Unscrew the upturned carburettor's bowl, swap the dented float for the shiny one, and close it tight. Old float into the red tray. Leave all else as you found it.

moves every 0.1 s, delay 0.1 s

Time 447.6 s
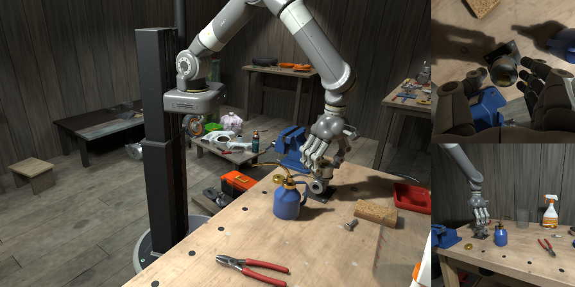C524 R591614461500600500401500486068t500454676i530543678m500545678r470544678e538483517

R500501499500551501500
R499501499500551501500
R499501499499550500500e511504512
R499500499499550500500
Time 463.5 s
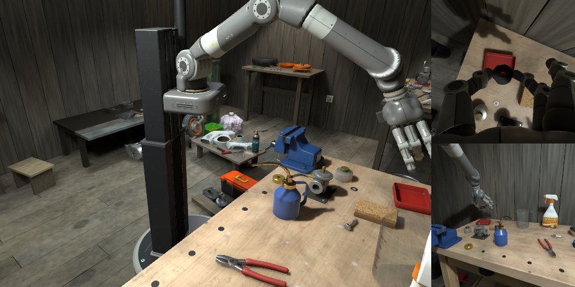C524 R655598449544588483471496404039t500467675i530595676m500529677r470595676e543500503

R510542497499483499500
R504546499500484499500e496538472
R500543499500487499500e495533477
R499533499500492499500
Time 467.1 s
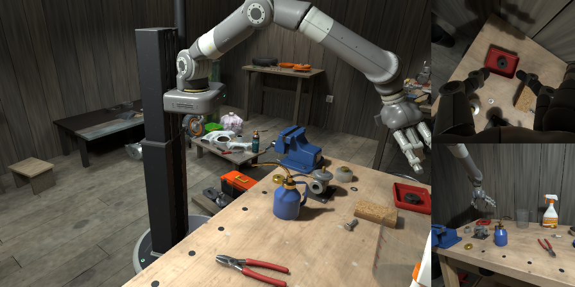C524 R646595453545588487480496402056t500459675i530624657m500538678r470624657e534492500

R451499516501508501500
R451503516501508502500
R451505517502509502500
R451506517502509502500
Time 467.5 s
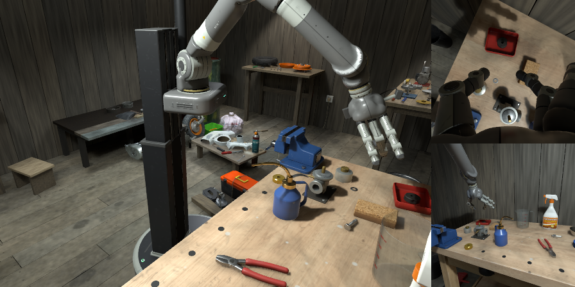C524 R624596460542589483467498406056t500459675i530624657m500538678r470624657e523477508

R451506516501509502500
R451505516501509502500
R452505516501509502500
R452505516502509502500
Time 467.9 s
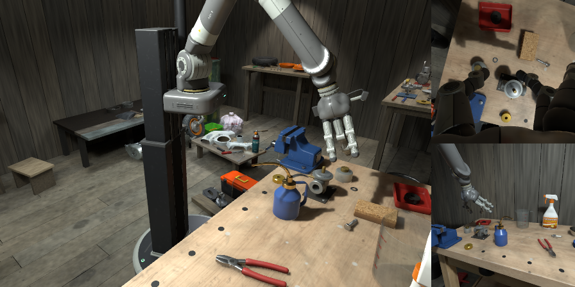C524 R602598466538590478454498411056t500459675i530624657m500538678r470624657e515467519

R451506516502508502500
R451506515501508502500
R452507516501508501500
R453510516501508501500
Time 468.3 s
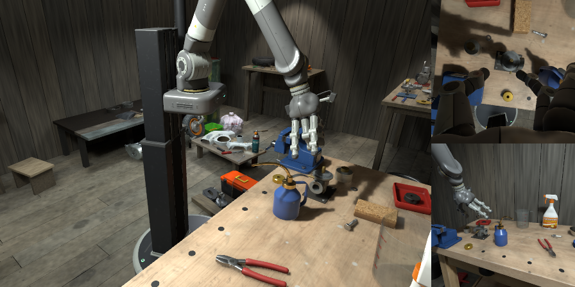C524 R580601473534591475443499418056t500459675i530624657m500538678r470624657e507460527

R454515515501508501500
R458521514502507501500
R466531511502506502500
R475539507501506501500
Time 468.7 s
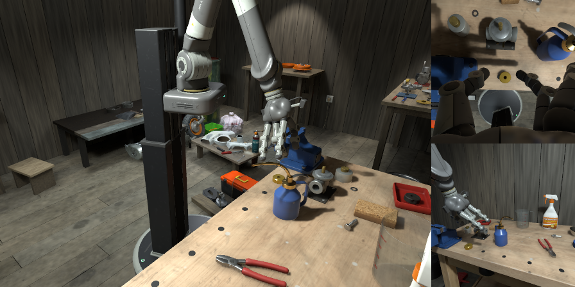C524 R561610479530592474434500425056t500459675i530624657m500538678r470624657e506460528

R488537504500504501500e531516485
R496529501500503501500e530516488
R500517500
R500507500
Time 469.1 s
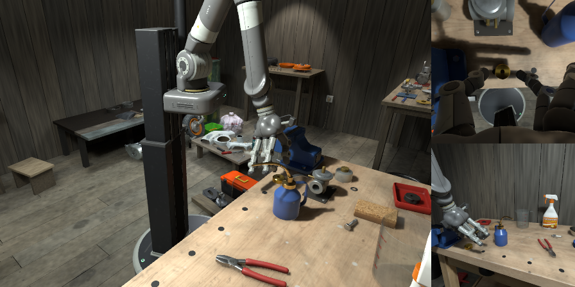C524 R558623480528592473431500428056t500459675i530624657m500538678r470624657e517466522

R500502500
hold
R500500500
hold
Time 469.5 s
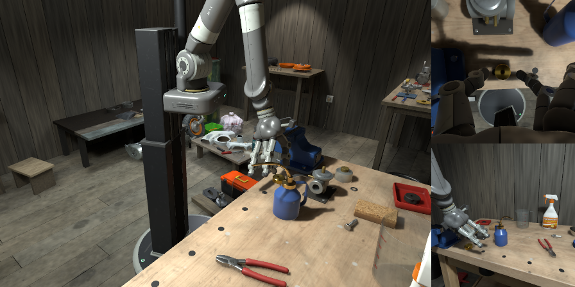C524 R558624480528592473431500428056t500459675i530624657m500538678r470624657e517466522

R500501500t500497500m500503500
R500508500
R500516500
R500520500
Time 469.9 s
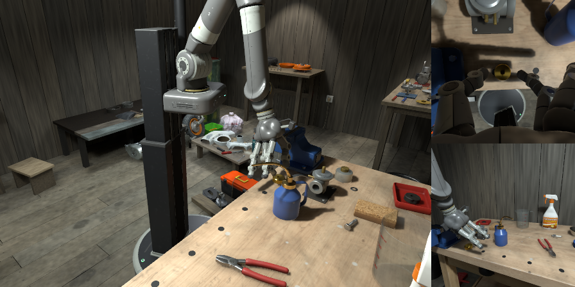C524 R558627480528592473431500428061t500457675i530624657m500541678r470624657e520469520

R499520500
R499516500
R500512500
R500506500
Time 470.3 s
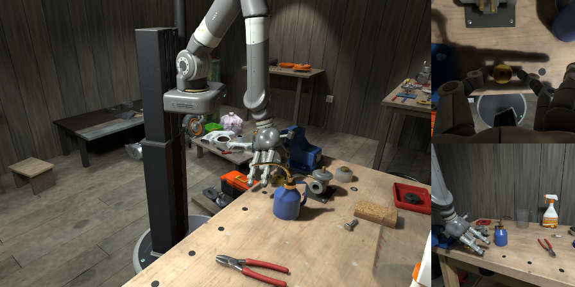C524 R558635480528592473431500428061t500456675i530624657m500541678r470624657e526474515

hold
R500502500t500500501
Rm500501501
Rt500503501m500497501
Rt500512500m500489500
Rm500488500
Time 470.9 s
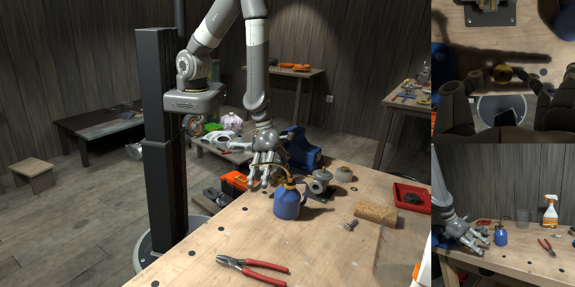C524 R558635480529592473431500428058t500458676i530624657m500539678r470624657e525474514

Rt500512500m500488500
Rt500504499m500497499r500500501
Rt500508498i500495504m500492498r500495504
Rt500511497i500493506m500488496r500493506
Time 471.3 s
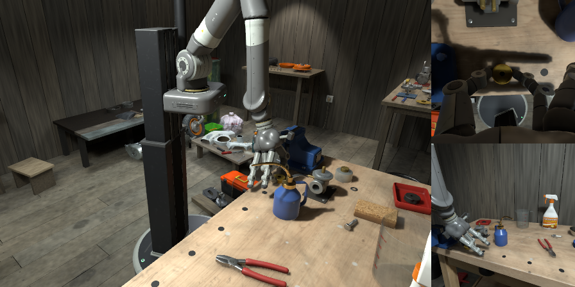C524 R558635480529592473431501428042t500464676i530623658m500529677r470624658e525474514

Ri500493506r500489509
Ri500492506r500493505
Ri500492506r500495503
Ri500492506r500498501
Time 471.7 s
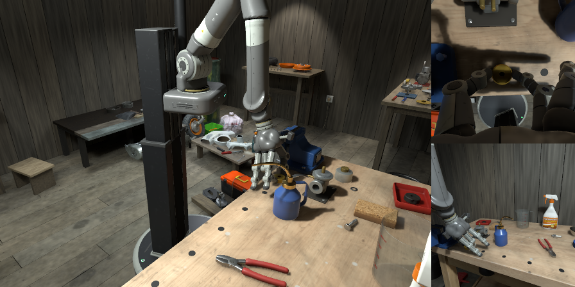C524 R558635480529592473431501428039t500465675i530614666m500528677r470609669e525474514

Ri500492505r500499501
Ri500492505
R499501500i500493504
R499496500i500493504
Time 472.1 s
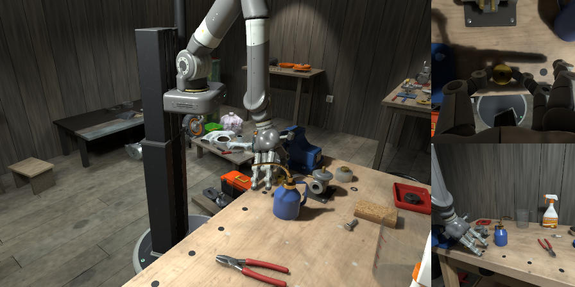C524 R558635480528592473431500428039t500466675i530605672m500528677r470609670e525474515

R500489499500501500500
R502477499500504500500
R504469498500507500500i500497501m500489497
R509469496500510500500
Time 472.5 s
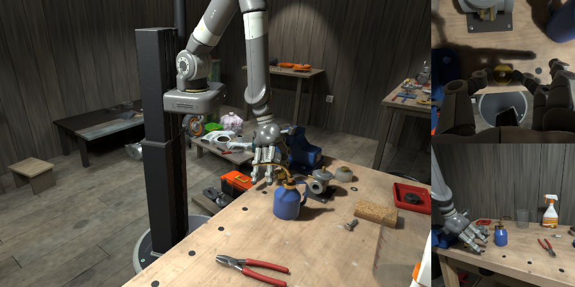C524 R558626479527592471427500432039t500466675i530599675m500528677r470608670e521468522

R512472493500511501500i500497501
R515475491500511501500i500497501
R518478490500512500500
R520480489500512500500
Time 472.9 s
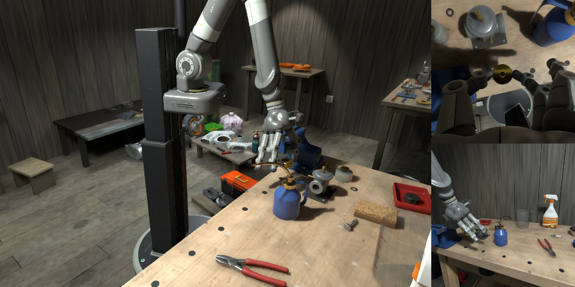C524 R565614476521592467416500446039t500466675i530595676m500528677r470608670e522464536

R522482487499512500500e517504527
R526482484499514500500
R531481481500516501500
R537482479500517501500
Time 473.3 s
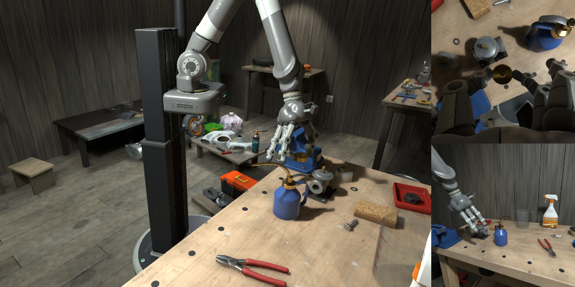C524 R576606469513592464406500466039t500467675i530595676m500528677r470608670e531467547

R538488478499516500500
R528501483499511500500
R516513489499506500500
R506513495499503500500
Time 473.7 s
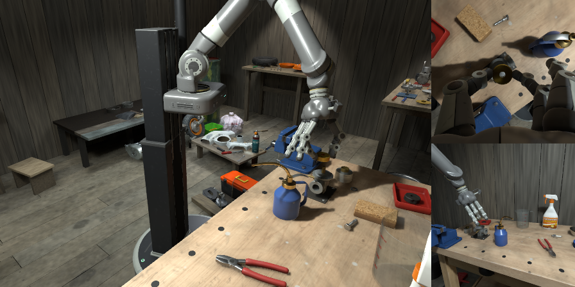C524 R589605462506592462401499483039t500467675i530595676m500528677r470608670e544477550

R502506499
hold
R499500500
hold
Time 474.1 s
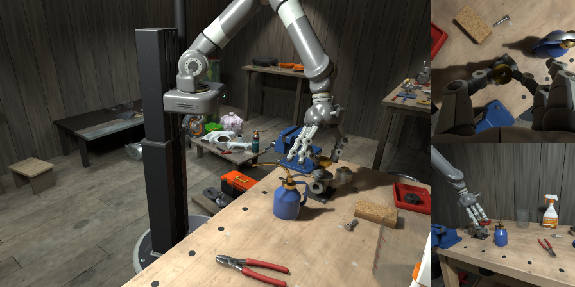C524 R589607461506592461401499484039t500467675i530595676m500528677r470608670e545478551

hold
R500504501
R501508500
R501510500
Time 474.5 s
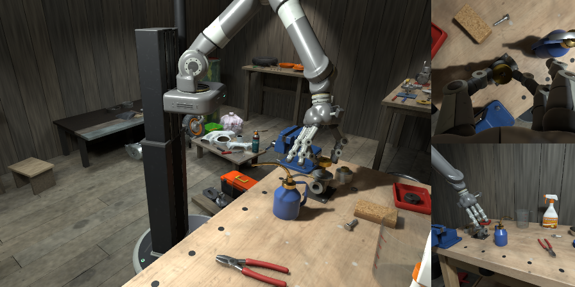C524 R589609462506592461401499484039t500467675i530595676m500528677r470608670e546479550

R500509500
R499508500
R500509500
R500510500
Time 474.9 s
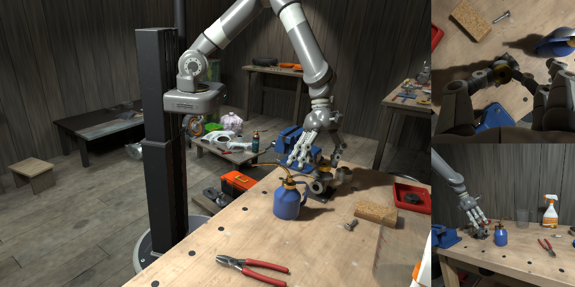C524 R589613462506592461401499484039t500467675i530595676m500528677r470608670e548481549

R500509500
hold
R500501500
hold
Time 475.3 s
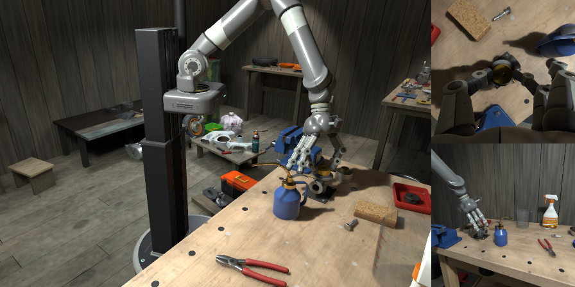C524 R589615462506592461401499484039t500467675i530595676m500528677r470608670e549482548

hold
Rt500508499m500490498
Rt500499503i500499501m500499502r500497502
Rt500477507i500498501m500515505r500496502
Rt500458505i500496502m500539505r500491505
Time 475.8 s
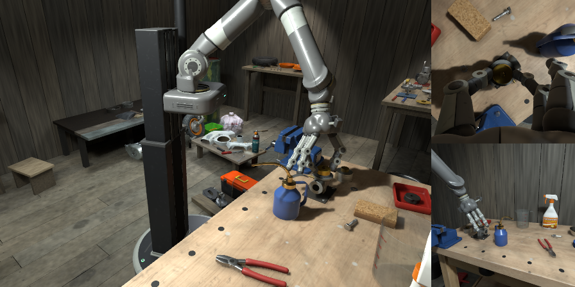C524 R589615462506592461401499484046t500462679i530594677m500532680r470606672e549482548

Rt500450499m500550502r500487506
Rt500461495i500497501m500544496r500492504
Rt500476494m500526495r500493503
Rt500488496m500513496r500495501
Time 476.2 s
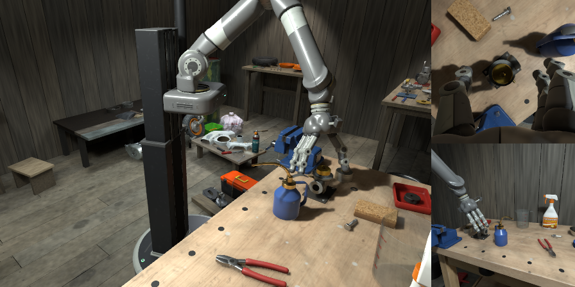C524 R589615462506592461401499484148t500414678i530590678m500585680r470595677e549482548

Rt500495498r500496501
R500498500t500500499i500496500m500498499r500494500
R500489500t500510499i500488500m500489499r500488500
R500479500500498500500t500510499i500488500r500488500
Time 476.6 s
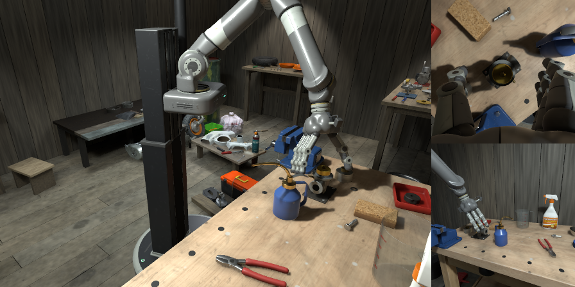C524 R589613461506592461401499484148t500413677i530585679m500584679r470585679e548481549

R503472503501491503500t500510499i500489499m500490499r500489499
R506471505502481506500t500507499i500489499m500489499r500489499
R512483508503469510500t500507500i500488500m500488500r500489500
R516497512503460513500t500506500i500487500m500488500r500488500
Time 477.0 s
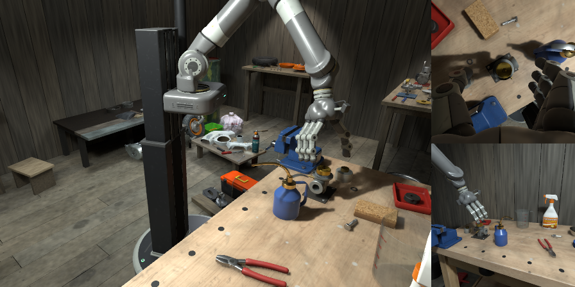C524 R592603464508593465411492456122t500424676i530569678m500570678r470570678e540474547

R517505512503457513500t500507499i500487500m500487500r500487500
R516506511503456512500t500508499i500488500m500488500r500488500e491498473
R514507510502455511500t500509499i500487500m500488500r500488500e492500472
R513507510502455511500t500509500i500489500m500488500r500488500
